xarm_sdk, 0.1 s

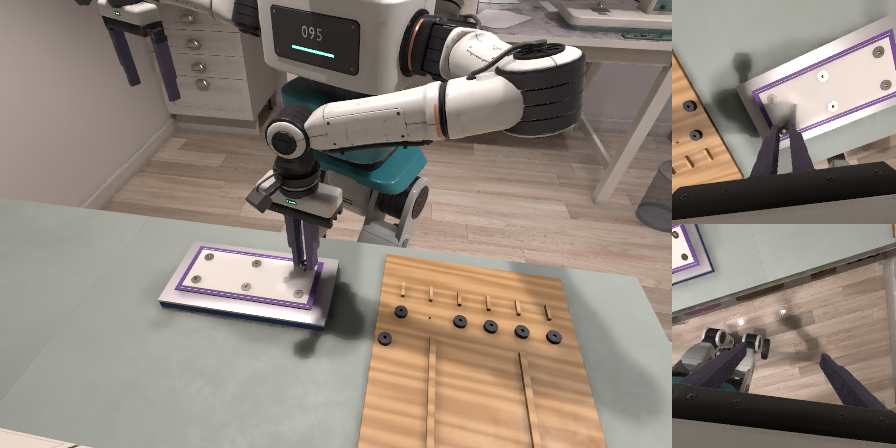R 300 -330 230, 0 0 -100, 0 -100 0, 128. L 399 158 61, -1 1 -100, 16 -99 -1, 16. Base. Camera 766 479 587, -61 -42 -67, -57 82 0
right.set_servo_cartesian([299.6, -329.7, 229.8, -180.0, 0.0, -0.1])
right.set_gripper_position(850)
left.set_servo_cartesian([398.7, 158.0, 60.9, -179.5, 0.3, 9.3])
left.set_gripper_position(109)
base.move(0.0, 0.0, 0.0)

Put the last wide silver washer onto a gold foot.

right.set_servo_cartesian([299.4, -329.5, 229.6, -180.0, 0.0, -0.1])
left.set_servo_cartesian([399.4, 157.3, 53.9, -179.9, 0.1, 9.3])
left.set_gripper_position(76)
base.move(-0.2, 0.0, 0.0)
